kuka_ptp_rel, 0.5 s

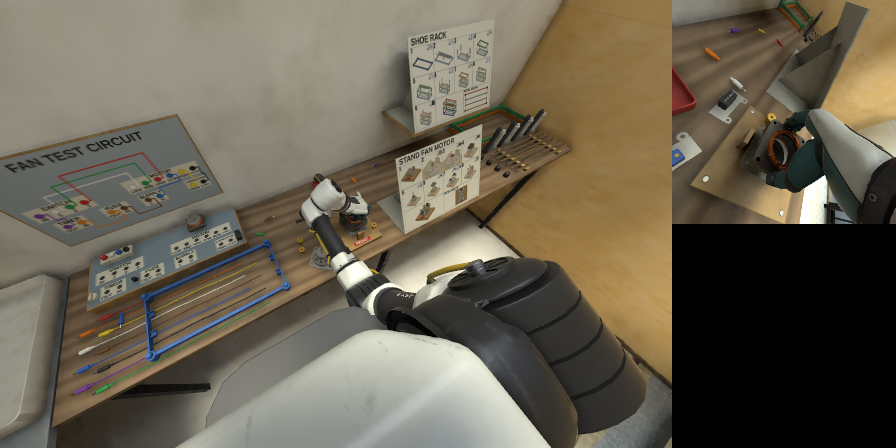R joints 18 -1 77 -38 -94 87, 457 -331 885, -1 0 -100, 0 -100 0, 71, tips 15 7 125, 24 92 126, 5 93 125, -10 42 56, -22 42 51. Torso joints 459. Base. Head -29 55. Camera 54 -37 1553, 50 -28 -82, -49 -87 0

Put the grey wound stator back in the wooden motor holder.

PTP_REL {A1 -0.38, A2 0.05, A3 -3.43, A4 0.18, A5 3.02, A6 2.32}
GRIP(56.5)
